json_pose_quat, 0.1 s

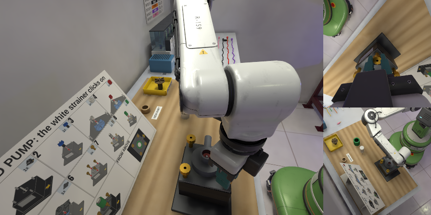R 621 247 141, 0 0 -100, 61 80 0, 23. Base. Camera 691 446 494, 23 -74 -63, -97 -21 -10
{"arm": {"position": [0.621, 0.247, 0.141], "rotation": [0.002, 0.320, 0.948, 0.001], "gripper": 0.023}, "base": [0.000, 0.000, 0.000]}

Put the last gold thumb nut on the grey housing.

{"arm": {"position": [0.620, 0.247, 0.139], "gripper": 0.038}}
